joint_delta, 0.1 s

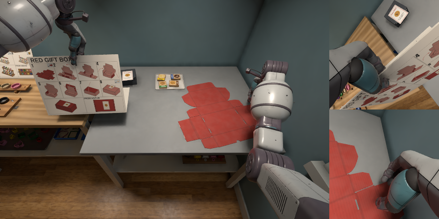R joints 43 16 15 72 -2 -84 12, 778 -521 116, -14 9 -99, 83 -53 -16, 44, tips 22 26 153, 30 90 155, 6 91 154. L joints 87 46 -70 74 63 -100 17, 755 422 367, -48 27 -83, -87 -6 49, 0, tips 21 -52 152, 29 -69 154, 6 -70 153. Torso joints 568. Base. Head 0 48. Camera 106 0 747, 67 0 -74, 0 -100 0

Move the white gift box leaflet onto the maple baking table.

R499500500500500500500499t500500500i500500500m500500500 L502522500466495516458500t503478491i500516493m500505498 B500500500
